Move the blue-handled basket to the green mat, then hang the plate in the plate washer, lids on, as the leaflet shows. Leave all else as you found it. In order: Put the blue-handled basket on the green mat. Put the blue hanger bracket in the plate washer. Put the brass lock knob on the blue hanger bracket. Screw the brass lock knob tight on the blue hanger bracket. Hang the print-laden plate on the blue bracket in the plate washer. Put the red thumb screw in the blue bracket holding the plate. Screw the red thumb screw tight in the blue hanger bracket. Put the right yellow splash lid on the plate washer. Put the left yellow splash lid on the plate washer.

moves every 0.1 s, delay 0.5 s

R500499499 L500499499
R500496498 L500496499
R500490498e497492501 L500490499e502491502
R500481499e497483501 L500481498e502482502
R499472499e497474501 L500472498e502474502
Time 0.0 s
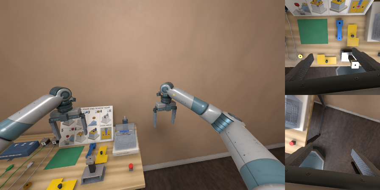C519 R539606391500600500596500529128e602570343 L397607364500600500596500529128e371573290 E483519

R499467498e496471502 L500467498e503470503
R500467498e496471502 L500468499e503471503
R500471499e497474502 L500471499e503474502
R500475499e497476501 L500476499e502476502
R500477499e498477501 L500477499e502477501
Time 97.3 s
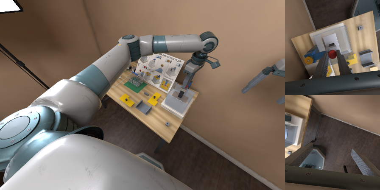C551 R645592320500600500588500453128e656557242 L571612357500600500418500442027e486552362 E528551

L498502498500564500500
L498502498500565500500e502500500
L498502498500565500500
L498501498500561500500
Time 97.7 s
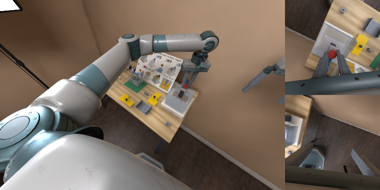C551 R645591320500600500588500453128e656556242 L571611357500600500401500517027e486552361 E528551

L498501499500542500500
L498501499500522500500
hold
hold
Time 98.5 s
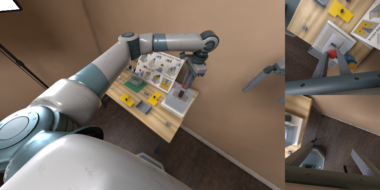C551 R645591320500600500588500453128e656556242 L571611357500600500494500600027e485551362 E528551

hold
L498499499500496500500
L499499499500477500500
L499499499500455500500
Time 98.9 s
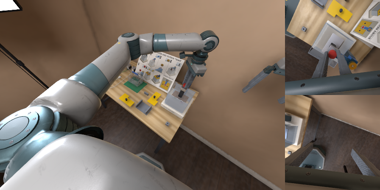C551 R645591320500600500588500453128e656556242 L571611357500600500496500600027e485551362 E528551

L499499500500439500500e503500499
L498499500500433500500
L498498499500432500500
L498499499500432500500
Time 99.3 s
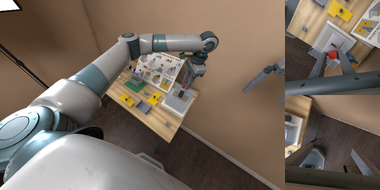C551 R645591320500600500588500453128e656556242 L570612357500600500495500600039e485551362 E528551

L499499499500432500500e503502499
L499499500500432500500
L499499499501432500500
Re499502503 L498499499501432500500e502501499
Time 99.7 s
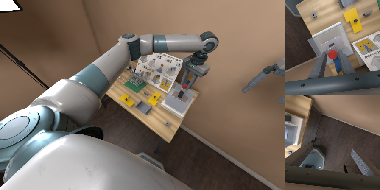C551 R645592320500600500588500453128e656556242 L570612357500600500445500583039e486552362 E528551

L498499499500433500500
L498498500500433500500
L499498500500432500500
L499499500500432500500e503501499
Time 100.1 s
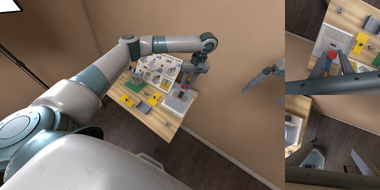C551 R645593320500600500588500453128e656557241 L570613357500600499400500504039e486553361 E528551

L499500499500432500500
L498499499500432500500
L498499499500432500500
L498499500500432500500e503503499
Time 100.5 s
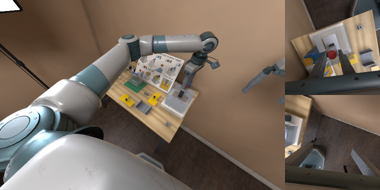C551 R645592320500600500588500453128e656556242 L570612357500600500430500429039e485553362 E528551

L499498500500433500500
L499498499500433500500
L499499499500432500500e502503499
L498499499500432500500
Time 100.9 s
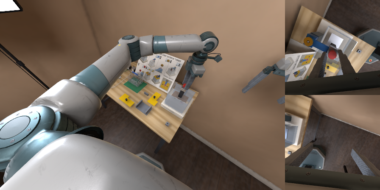C551 R645592320500600500588500453128e656556242 L571612357500600500506500400039e486553362 E528551

L498499500500432500500
L498499499500432500500e502503499
L498499499500432500500
L499499499501432500500
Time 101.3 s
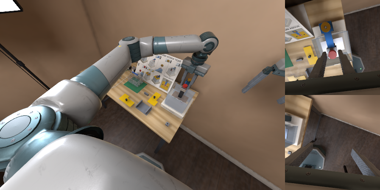C551 R645592320500600500588500453128e656557241 L571612357500600500578500437039e486555361 E528551

L499499499501433500500e502503499
L499499500501436499500
L499498500500455499500
hold
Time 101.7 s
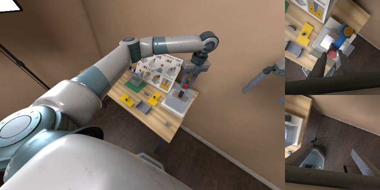C551 R645592320500600500588500453128e656556241 L570612357500600500600500505039e486555361 E528551

hold
L498499499500499500462
hold
hold
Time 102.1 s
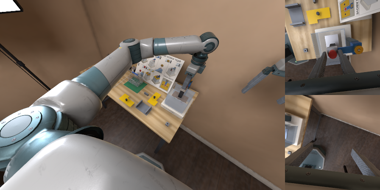C551 R645592320500600500588500453128e656557241 L570612357499600500556500583039e486556361 E528551

hold
L498499499500504500500
L498499499500524500500
L498499499500546500500e501496500
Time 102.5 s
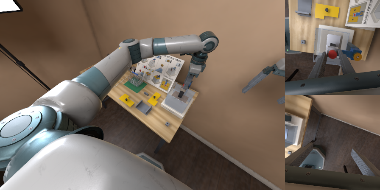C551 R645592320500600500588500453128e656557241 L571612357500600500538500593037e486557361 E528551

L498499499500561500500
L498499499500566500500
L498499499500567500500
L498499499500568500500e503498499
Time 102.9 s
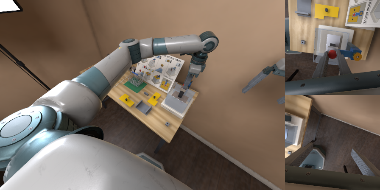C551 R645592320500600500588500453128e656557241 L570612357500600500541500591027e486557361 E528551

L498499499500568500500
L498499499500568500500
L498499499500568500500
L498499499500568500500e501496500
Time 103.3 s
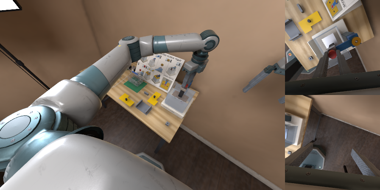C551 R645591320500600500588500453128e656556242 L570611357500600500591500542027e486554361 E528551

L498499499500568500500
L498499499500568500500
L498499499500568500500
L498499499500567500500
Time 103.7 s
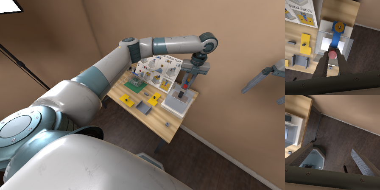C551 R645593320500600500588500453128e656557241 L570613357500600500592500460027e486555361 E528551

L498499499500567500500e503499499
L498499499500568500500
L498499499500568500500
L498499499500568500500
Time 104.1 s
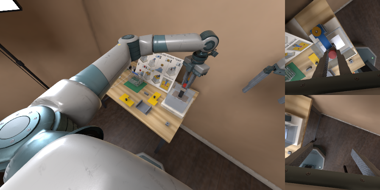C551 R645591320500600500588500453128e656556241 L570611357500600500532500405027e485553361 E528551

L498499499500568500500e503498500
L498499499500568500500
L498499499500568500500
L498499499500568500500e504498499
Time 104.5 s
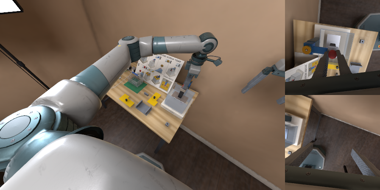C551 R645593320500600500588500453128e656557241 L570613357500600500451500413027e485554361 E528551

L498499499500568500500
L498499499500568500500
L498499499500567500500
L498499499500567500500e504500499
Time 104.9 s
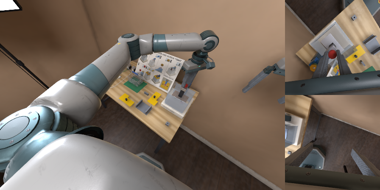C551 R645591319500600500588500453128e656556242 L570611357500600500403500477027e485551362 E528551

L498499499500568500500
L498499499500564500500
L498499499500545500500
hold
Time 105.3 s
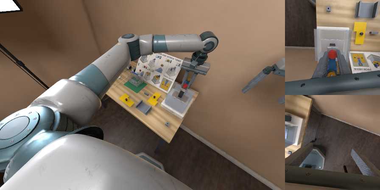C551 R645592320500600500588500453128e656557241 L570612357500600500418500557027e485552362 E528551

L498499499500507500500
hold
hold
L498499499500499500514
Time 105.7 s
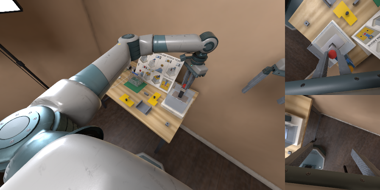C551 R645592320500600500588500453128e656557241 L570612357500600500476500597027e485552362 E528551

L498499499500499500512
L499499499500496500500
L499499499500477500500e502497500
L499499499500455500500
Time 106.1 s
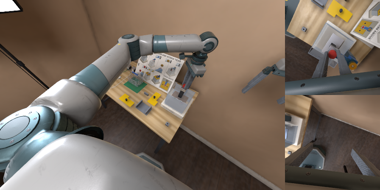C551 R645592320500600500588500453128e656557241 L570612357500600500496500600027e485552362 E528551

L499499500500439500500
L498499500500433500500
L498499500500432500500
L498499499500432500500e502500500
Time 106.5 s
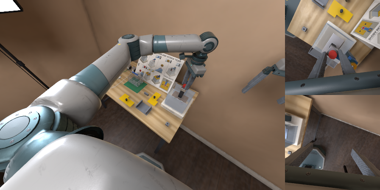C551 R645592320500600500588500453128e656557241 L570612357500600500493500600039e486552362 E528551

L499499499500432500500
L499499499501432500500
L499499500501432500500
L499499500500432500500
